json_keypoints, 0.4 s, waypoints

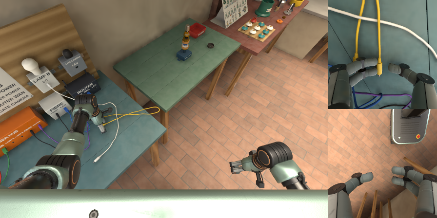R 263 -342 78, 0 0 -100, 0 100 0, 36, tips 0 -27 130, 12 26 131, -12 26 131. L 508 333 6, 0 1 -100, -91 -41 0, 20, tips 0 20 129, 12 -18 130, -12 -17 130. Base. Head 0 58. Camera 121 0 817, 52 0 -85, 0 -100 0
{"right": {"points": [262.9, -341.8, 198.4, 263.1, -370.0, 78.5, 263.2, -314.0, 78.4], "thumb": [0.0, -27.0, 129.8], "index": [11.5, 26.0, 130.8], "middle": [-11.5, 26.0, 130.6]}, "left": {"points": [507.6, 332.6, 125.8, 489.4, 324.9, 5.8, 526.0, 341.4, 5.9], "thumb": [0.0, 19.8, 128.8], "index": [11.5, -17.6, 129.8], "middle": [-11.5, -17.4, 130.2]}, "base": [0.0, 0.0, 0.000], "head": [0.001, 1.020]}

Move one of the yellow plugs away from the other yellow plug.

{"right": {"points": [263.0, -341.8, 198.3, 263.2, -370.0, 78.3, 263.3, -313.9, 78.3], "thumb": [0.0, -27.6, 130.7], "index": [11.5, 26.5, 130.6], "middle": [-11.5, 26.3, 131.2]}, "left": {"points": [504.8, 331.7, 117.4, 485.9, 323.7, -2.6, 523.5, 340.9, -2.5], "thumb": [0.0, 19.8, 129.8], "index": [11.5, -18.8, 130.7], "middle": [-11.5, -18.8, 131.1]}, "base": [0.1, 0.0, 0.000], "head": [-0.001, 1.018]}
